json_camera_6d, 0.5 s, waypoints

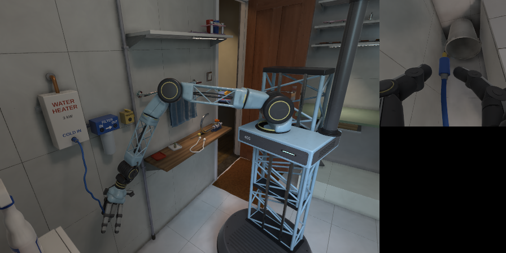R -446 469 1028, -46 89 7, 51 33 -80, 35, tips 0 -30 176, 30 125 156, 0 28 178, -30 116 165. Base. Camera 1467, -4 -93 -36
{"arm": {"position": [-0.446, 0.469, 1.028], "rotation": [0.729, 0.329, 0.600, 0.508, 0.327, -0.797], "gripper": 0.035, "thumb": [0.000, -0.030, 0.176], "index": [0.030, 0.125, 0.156], "middle": [0.000, 0.028, 0.178], "ring": [-0.030, 0.116, 0.165]}, "base": [0.000, 0.000, 0.000]}

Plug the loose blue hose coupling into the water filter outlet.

{"arm": {"position": [-0.444, 0.471, 1.025], "rotation": [0.737, 0.313, 0.599, 0.509, 0.325, -0.797], "gripper": 0.018, "thumb": [0.000, -0.021, 0.176], "index": [0.030, 0.126, 0.157], "middle": [0.000, 0.019, 0.178], "ring": [-0.030, 0.124, 0.157]}, "base": [0.000, 0.000, 0.000]}
